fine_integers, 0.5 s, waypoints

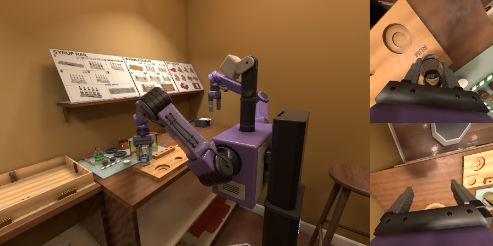R 378 -314 250, 0 0 -100, 0 100 0, 94. L 496 216 60, -13 16 -98, 75 66 0, 49. Base. Camera -178 688 428, 62 -75 -23, -77 -63 -4
37841,-31350,24978,-20,31413,20,9400,49636,21617,6027,-12090,-26922,-1313,4890,0,0,0

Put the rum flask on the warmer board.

37814,-31336,24993,-19,31414,27,9400,49668,21632,4777,-12189,-26906,-1161,3752,1,0,0
